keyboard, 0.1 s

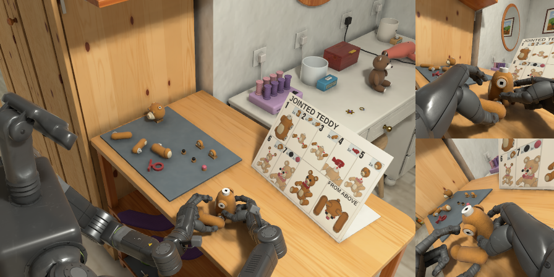R 54 986 931, -80 41 44, 47 -3 88, 20, tips 17 34 121, 17 93 124, 6 45 63, -10 43 56, -22 42 51. L 2 982 915, 69 47 55, 26 56 -79, 73, tips 15 1 124, 24 -87 125, 6 -87 125, -10 -40 66, -22 -39 59. Base. Camera 1028, 0 61 80, 100 1 0

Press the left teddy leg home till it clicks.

R> a1 s1 x16 thumb 0 -1 1 index 0 -1 -2 L> d1 w2 x14 thumb 0 -1 0
